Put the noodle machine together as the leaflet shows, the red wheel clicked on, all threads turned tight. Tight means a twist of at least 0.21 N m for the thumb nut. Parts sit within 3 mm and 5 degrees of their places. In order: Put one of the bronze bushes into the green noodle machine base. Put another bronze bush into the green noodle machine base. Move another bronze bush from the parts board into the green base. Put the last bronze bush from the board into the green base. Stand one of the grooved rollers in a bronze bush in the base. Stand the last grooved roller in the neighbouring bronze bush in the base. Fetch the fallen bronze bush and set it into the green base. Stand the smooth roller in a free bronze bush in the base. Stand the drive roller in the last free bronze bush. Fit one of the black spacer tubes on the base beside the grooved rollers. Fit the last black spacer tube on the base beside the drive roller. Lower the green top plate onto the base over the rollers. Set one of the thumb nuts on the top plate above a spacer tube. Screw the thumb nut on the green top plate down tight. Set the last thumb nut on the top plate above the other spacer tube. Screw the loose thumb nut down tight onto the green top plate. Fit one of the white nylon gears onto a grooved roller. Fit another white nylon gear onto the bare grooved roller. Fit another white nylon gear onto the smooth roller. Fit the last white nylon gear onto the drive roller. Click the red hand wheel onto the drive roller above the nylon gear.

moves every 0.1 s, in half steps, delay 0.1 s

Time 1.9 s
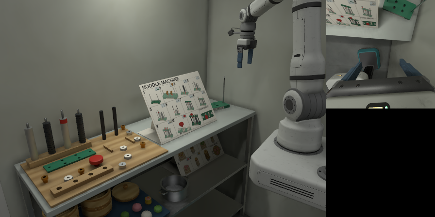C519 R596559575500600500564500577110e614474487

hold
R500494500
R500482500e500482500
R500466500e500464500
R500452500e500454500
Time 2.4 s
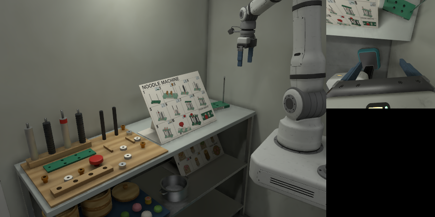C519 R596554575499600500564500577110e614470487

R500446500e500456497
R500450500e501458499
R500458500e500458500
R500460500e500458500
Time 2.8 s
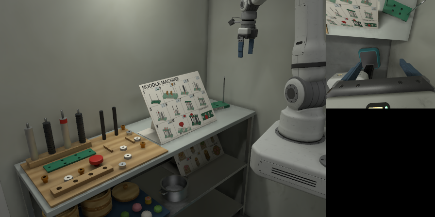C519 R596544575499600500564500577110e614461486

R500458500e500458500
R500466500e500458503
R500482500e499470504
hold
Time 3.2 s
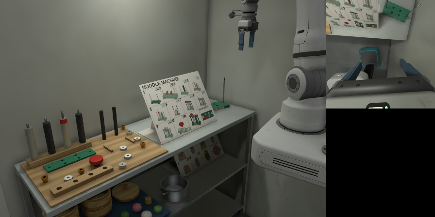C519 R596538575499600500564500577110e614453487

hold
hold
hold
hold
B500500503
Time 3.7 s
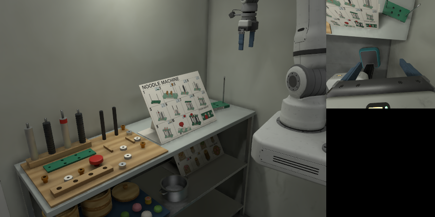C519 R596538575500600500564500577110e614453487

B500500510
B500500520
B500500532
R499500499 B500500544
B500500556
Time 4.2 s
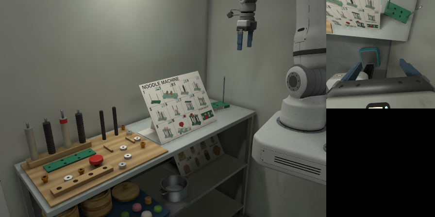C519 R592538574499600500561500579110e613453486

B500500566
R499500498 B500501576
B500501585
R497500500 B500501593
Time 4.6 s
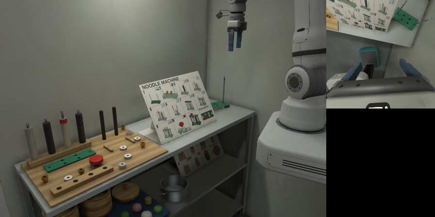C519 R574538566500600500548500588110e609453484

B500502601
B501503606
R497500499500498500500 B500503614
B501504618
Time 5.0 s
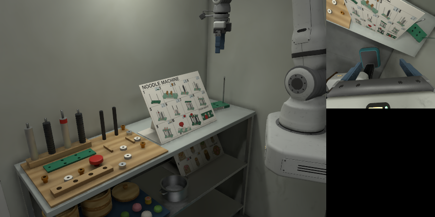C519 R552538553500600500527500596110e604453480

B501506620
B500506620
B498505620
B499508618
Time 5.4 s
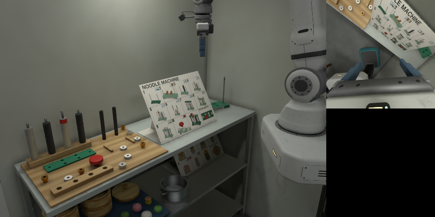C519 R533539534500600500505500600110e600453474

B501511613
B499508607
B499507605
R509498511 B503513589
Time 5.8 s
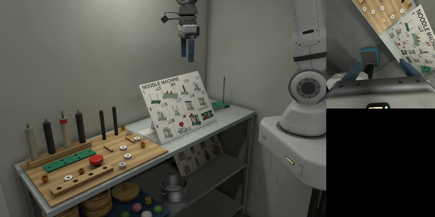C519 R517539507500600499478500598110e597453465

B503512570
R498502498 B500507558
B500510558
R499500497500502500500 B499512549
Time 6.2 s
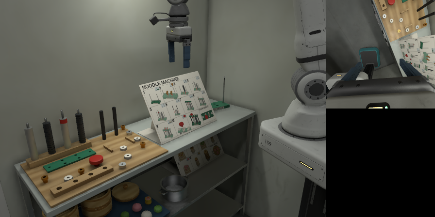C519 R509538485500600499460501592110e595453458

B497511545
B496511541
B496513530
B496513524
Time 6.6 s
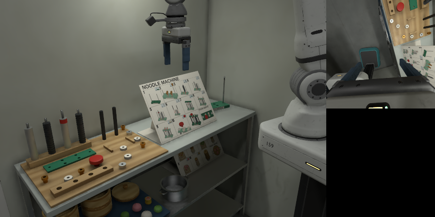C519 R506538473500600499453501588110e594453456

B497513516
R500500509 B499514505
B502514492
B504513479
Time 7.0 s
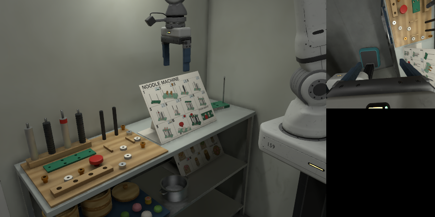C519 R505538469500600499450500587110e593453455

B507513465
B510513448
R502500501 B512512433
R499500502 B515511417
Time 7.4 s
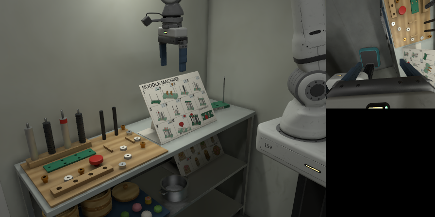C519 R501538472500600500454500589110e589453454

B517510405
B519509393
R499502502 B521507383
R501500502500502500500 B523506375
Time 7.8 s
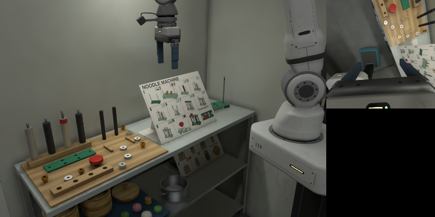C519 R498538485500600500466500594110e582453456

B525504367
R498500502 B526502361
B527500356
B528498354
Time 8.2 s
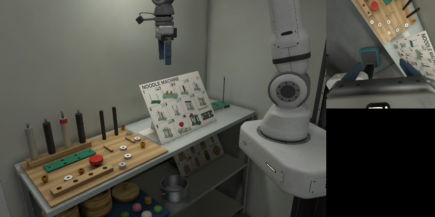C519 R498539509500600500491500600110e573453460

B530495353
R498502504 B531493357
B529494360
B530491364
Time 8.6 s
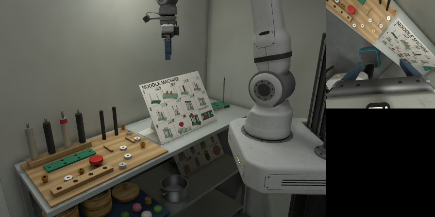C519 R504539534500600499516501599110e565453468

B534484383
B531489401
R498500496 B527494412
R505486476 B528488424
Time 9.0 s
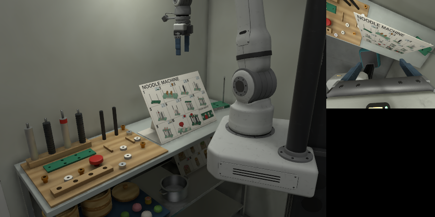C519 R524539562500600499547501588110e559453480

B527485437
B521490443
B519489445
B517484456
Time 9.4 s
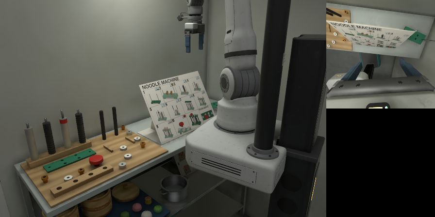C519 R538537576499600501566500575110e555453489

B513484458
R500502503500498500500 B510485462
R499492486 B509483470
B507481480
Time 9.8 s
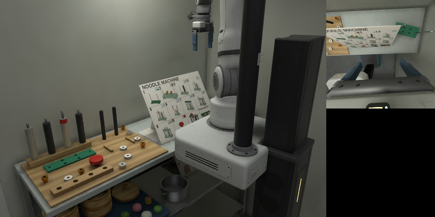C519 R547538583499600501573500568110e553453495

B504482483
B502481487
R499496494
hold
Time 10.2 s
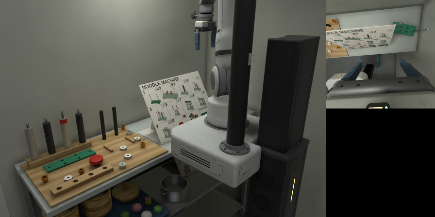C519 R549538586500600500575500566110e552453496

hold
hold
R485516487500504500500 B500500500
R467536471500508500500
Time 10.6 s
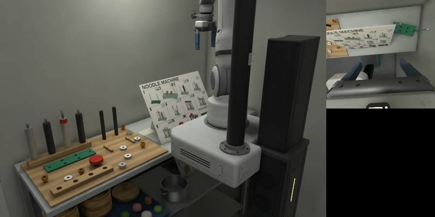C519 R549539586500600500576500566110e552453496

R447558454500512500500
R434572442500516500460
R424582435500518500460
R421584432500518500460
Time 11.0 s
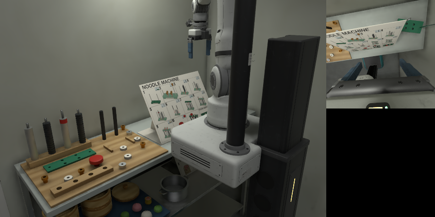C519 R537552575500600500582500558106e550452492

R419586431499518502460
R421586432499520502460
R421586432499520502460
R419586431502518501462
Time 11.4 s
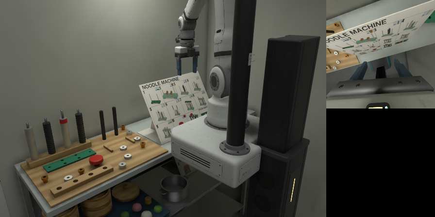C519 R518572559500600500590500544065e545453494

R419586431502518501500
R419586431499520502500
R421586432499520502500
R421586432499518502500
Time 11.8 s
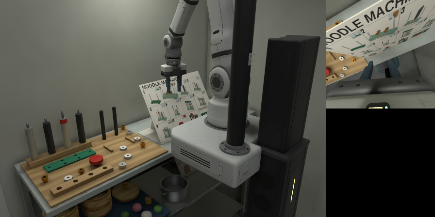C519 R501591545501600500595499531036e534456501

R419586431499518502500
R418586433499520502500
R418586433499520502500
R419586434500518503500
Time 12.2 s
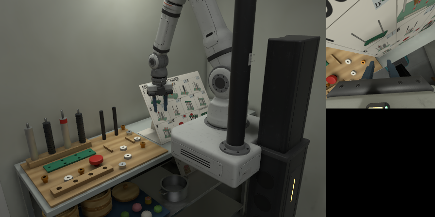C519 R486607532501600500598499519036e513464507

R424580437500518503500
R433572446499516502500
R451558462499512502500
R469544475500506500500
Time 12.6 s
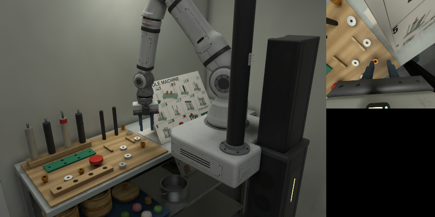C519 R472623519500600500600500507036e495476506

R484524488
hold
hold
hold
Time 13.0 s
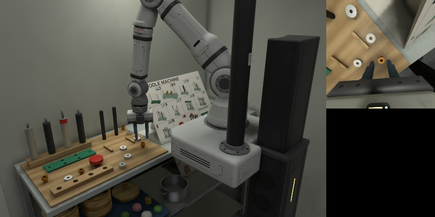C519 R469627517501600500600499505036e491478506

hold
R501512498
R505524496
R504532495
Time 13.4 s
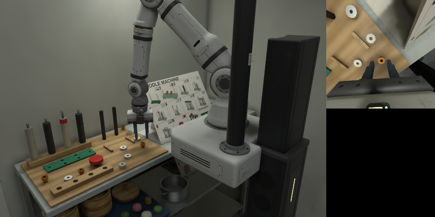C519 R469629517500600500600500505036e489480507

R501530498
R500522500
R500512500
hold
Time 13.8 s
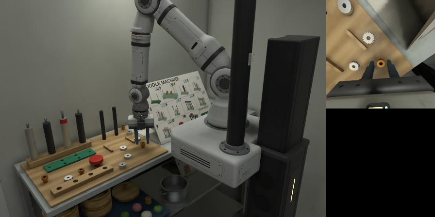C519 R469634517500600500600500505036e486484508

hold
R502500501500502500464
hold
R500500500
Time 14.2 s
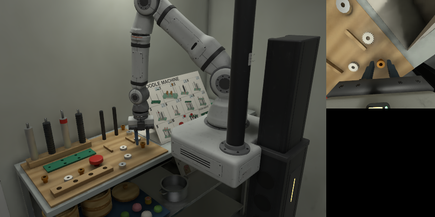C519 R470635517500600500600500505027e486484508

hold
hold
hold
R500496500
R500480500
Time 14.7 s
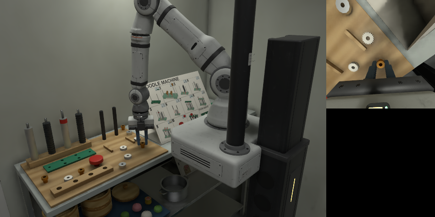C519 R469635517500600500600500505023e486484508

R500464500
R503472500
R501488498
hold
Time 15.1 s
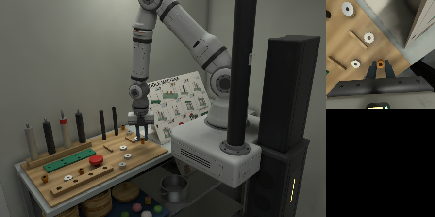C519 R470630516500600500600500505023e490480506

hold
R504474505
R509444511
R518412523
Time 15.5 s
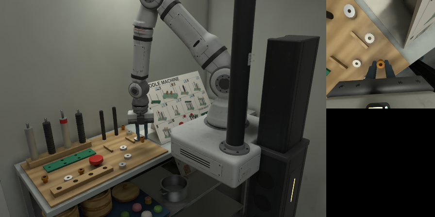C519 R470624518500600500600500505023e494476505

R525394533
R535386548
R544390559
R556406576
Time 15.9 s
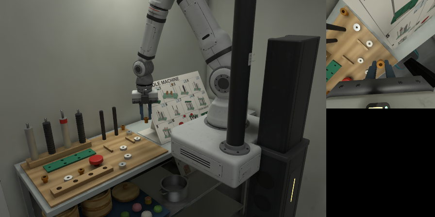C519 R477601527500600500600500505023e516461501

R566424590
R571440599
R574448603
R575450604
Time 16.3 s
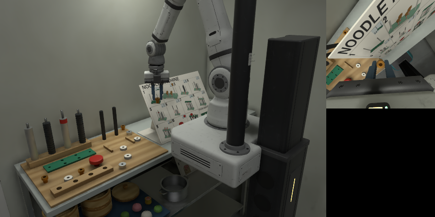C519 R491587547499600500600501505023e531457501

R577450605
R577450605
R576452607
R576454607
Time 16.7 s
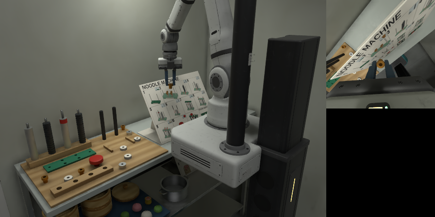C519 R507576569499600500600501505023e539456505

R576454607
R576454607
R577456608
R579462609
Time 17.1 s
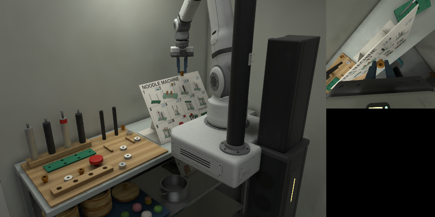C519 R526565593500600500600500505023e544459513

R579470609
R579480612
R579490612
R581500613
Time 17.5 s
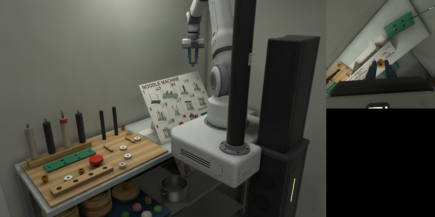C519 R542561617500600500600500505023e548466528

R580512610
R573540603
R565572591
R554598576
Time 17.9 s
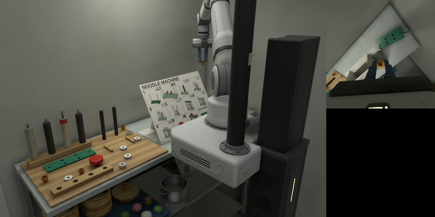C519 R556569635500600500600500505023e554480547

R541616559
R523628536
R510636517
R502640504
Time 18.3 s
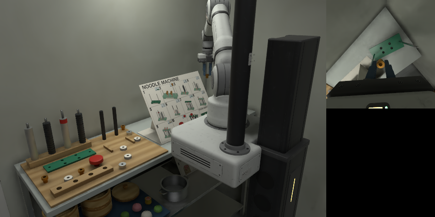C519 R562598644500600500600500505023e558496559

R500638500
R497628500
R497612500
R500586500
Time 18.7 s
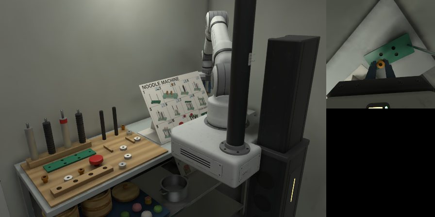C519 R562621644500600500600500505023e558510567

R501560498
R500530500
hold
R500498500
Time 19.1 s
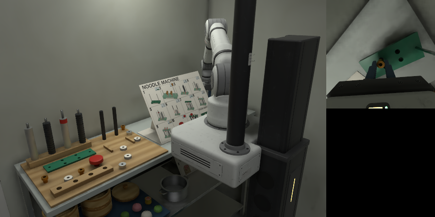C519 R562630644500600500600500505023e558515569

hold
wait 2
R500502500
R503506500
R504508501
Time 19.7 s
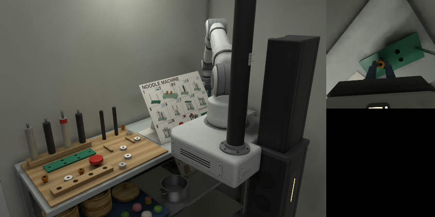C519 R562630644500600500600500505023e558515569

R503510500
R500510500
R500510500
R500510500
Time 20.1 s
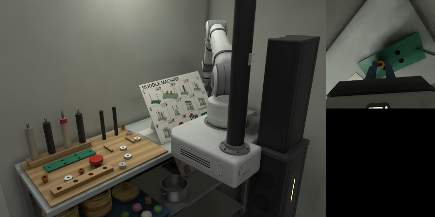C519 R563632644500600500600500505023e558517570

R500510500
R500500500
hold
hold
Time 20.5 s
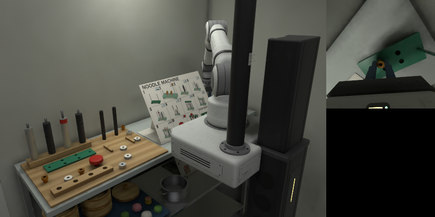C519 R563632644500600500600500505023e558517570

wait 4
R501500498
hold
hold
R501502498
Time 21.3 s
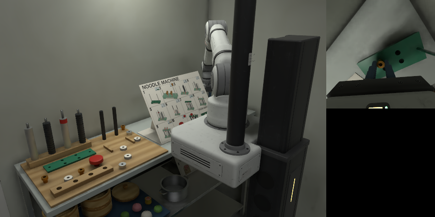C519 R563633644500600500600500505023e559517570

hold
R500502500
R500506500
R500510500
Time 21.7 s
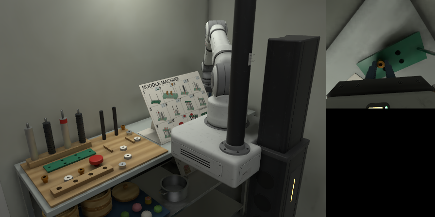C519 R563633644500600500600500505023e559517570

R500510500
R500510500
R500510500
R500510500
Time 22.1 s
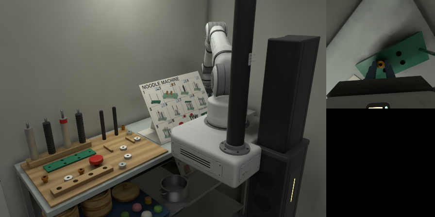C519 R563636644500600500600500505023e559519570

R500506500
hold
hold
R500502500500500500510
R500502500500500500509
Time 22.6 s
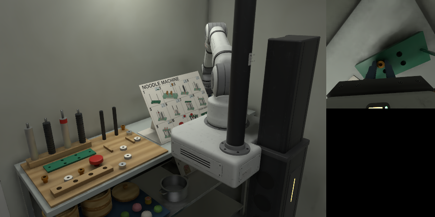C519 R563636644500600500600500505027e559519570

hold
hold
R500486500
R500460500
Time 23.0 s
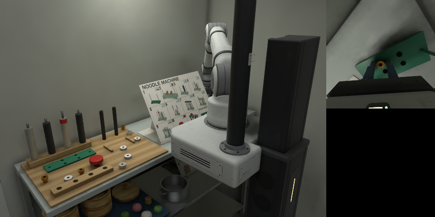C519 R563636644500600500600500505032e559519570

R500426500
R500396497
R501376498
R501364498
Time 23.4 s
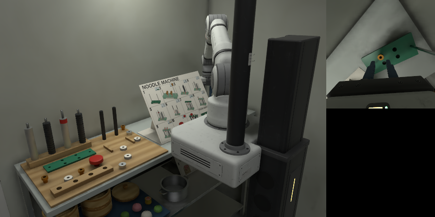C519 R563616644500600501600500505032e558506565

R498364496
R494364495
R476372485500498500500
R451386469500494500500
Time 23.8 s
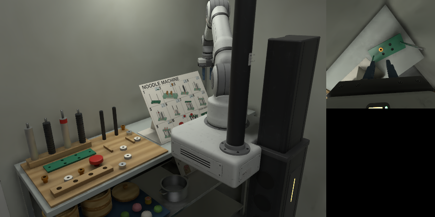C519 R561587642500600501600500505032e557491556

R424406452500492500504
R406424442500492500500
R397446435499492502500
R392468431497490500500
